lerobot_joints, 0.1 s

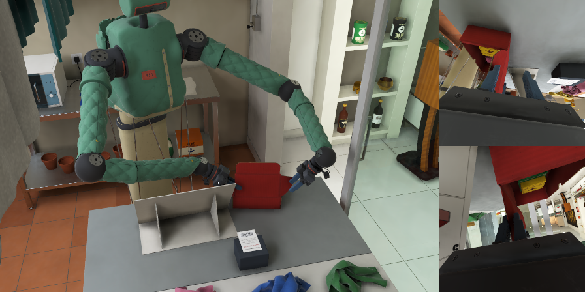R joints 69 29 -111 113 -7 -40 85, 651 135 912, 55 67 -51, -77 64 2, 10. L joints 57 44 -67 74 104 -93 -105, 810 312 944, -40 -46 -79, 76 -65 -1, 50. Torso joints 848. Base. Camera 1891 -747 2138, -71 44 -55, 54 84 -2
{"right_j1.pos": 68.6, "right_j2.pos": 28.8, "right_j3.pos": -110.8, "right_j4.pos": 113.1, "right_j5.pos": -7.0, "right_j6.pos": -40.2, "right_j7.pos": 85.4, "right_grip.pos": 9, "left_j1.pos": 57.5, "left_j2.pos": 44.1, "left_j3.pos": -66.5, "left_j4.pos": 74.3, "left_j5.pos": 103.9, "left_j6.pos": -93.3, "left_j7.pos": -104.5, "left_grip.pos": 45, "t1.pos": 847.6, "forward.pos": 0.0, "left.pos": 0.0, "turn_left.pos": 0.0}

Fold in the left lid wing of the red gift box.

{"right_j1.pos": 68.2, "right_j2.pos": 28.8, "right_j3.pos": -110.4, "right_j4.pos": 113.0, "right_j5.pos": -7.6, "right_j6.pos": -40.5, "right_j7.pos": 85.7, "right_grip.pos": 6, "left_j1.pos": 55.1, "left_j2.pos": 44.4, "left_j3.pos": -65.5, "left_j4.pos": 73.8, "left_j5.pos": 111.4, "left_j6.pos": -95.5, "left_j7.pos": -105.5, "left_grip.pos": 45, "t1.pos": 847.3, "forward.pos": 0.0, "left.pos": -0.1, "turn_left.pos": 0.0}
